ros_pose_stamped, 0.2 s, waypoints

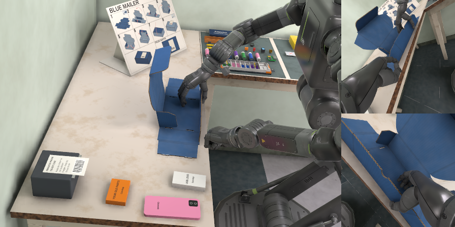R 417 -62 839, -8 -2 -100, 94 33 -8, 60, tips 16 12 124, 21 93 124, 4 79 125, -12 79 121, -27 81 109. L 341 241 839, 13 -15 -98, -66 72 -20, 0, tips 33 -78 94, 29 -110 122, 6 -40 64, -10 -38 59, -22 -38 55. Base. Camera 496 1343 1694, 0 -84 -55, -99 -6 9
right_pose: {position: {x: 0.4175, y: -0.0616, z: 0.8395}, orientation: {x: -0.577, y: -0.816, z: 0.033, w: 0.027}}
right_gripper: {position: 0.0597}
right_thumb: {thumb_x: 0.0158, thumb_y: 0.0117, thumb_z: 0.1242}
right_index: {index_x: 0.0214, index_y: 0.0933, index_z: 0.1240}
right_middle: {middle_x: 0.0039, middle_y: 0.0794, middle_z: 0.1246}
right_ring: {ring_x: -0.0123, ring_y: 0.0789, ring_z: 0.1214}
right_little: {little_x: -0.0274, little_y: 0.0810, little_z: 0.1091}
left_pose: {position: {x: 0.3406, y: 0.2408, z: 0.8386}, orientation: {x: -0.359, y: 0.928, z: -0.094, w: 0.036}}
left_gripper: {position: 0.0000}
left_thumb: {thumb_x: 0.0331, thumb_y: -0.0781, thumb_z: 0.0944}
left_index: {index_x: 0.0287, index_y: -0.1099, index_z: 0.1216}
left_middle: {middle_x: 0.0056, middle_y: -0.0404, middle_z: 0.0643}
left_ring: {ring_x: -0.0102, ring_y: -0.0375, ring_z: 0.0588}
left_little: {little_x: -0.0223, little_y: -0.0377, little_z: 0.0545}
base: {forward: 0.0000, left: 0.0000, turn_left: 0.000}

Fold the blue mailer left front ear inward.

right_pose: {position: {x: 0.4120, y: -0.0657, z: 0.8247}, orientation: {x: -0.576, y: -0.814, z: 0.059, w: 0.040}}
right_gripper: {position: 0.0441}
right_thumb: {thumb_x: 0.0155, thumb_y: 0.0143, thumb_z: 0.1241}
right_index: {index_x: 0.0214, index_y: 0.0860, index_z: 0.1252}
right_middle: {middle_x: 0.0039, middle_y: 0.0796, middle_z: 0.1249}
right_ring: {ring_x: -0.0123, ring_y: 0.0787, ring_z: 0.1214}
right_little: {little_x: -0.0274, little_y: 0.0806, little_z: 0.1091}
left_pose: {position: {x: 0.3448, y: 0.2215, z: 0.8335}, orientation: {x: -0.359, y: 0.928, z: -0.094, w: 0.036}}
left_index: {index_x: 0.0288, index_y: -0.1103, index_z: 0.1212}
left_middle: {middle_x: 0.0058, middle_y: -0.0402, middle_z: 0.0650}
left_ring: {ring_x: -0.0103, ring_y: -0.0376, ring_z: 0.0591}
left_little: {little_x: -0.0221, little_y: -0.0370, little_z: 0.0541}
base: {forward: 0.0006, left: -0.0002, turn_left: 0.000}
